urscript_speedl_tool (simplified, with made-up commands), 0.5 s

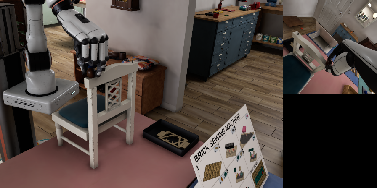R -147 316 818, 0 100 -1, 91 0 -41, 12, tips 19 43 177, 23 90 179, 9 64 104, -14 58 94, -30 57 83. Base. Camera 1460, 2 44 90, 100 -5 0

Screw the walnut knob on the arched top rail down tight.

speedl(in_tool([0.000, 0.000, 0.000, 0.00, 0.00, 0.00]), a=5)
rq_move(221)
set_thumb([-0.016, -0.022, 0.004])
set_index([0.011, 0.021, 0.004])
set_middle([0.000, 0.000, 0.000])
set_ring([0.000, 0.000, 0.000])
set_little([0.000, 0.000, 0.000])
set_base([0.000, 0.000, 0.000])
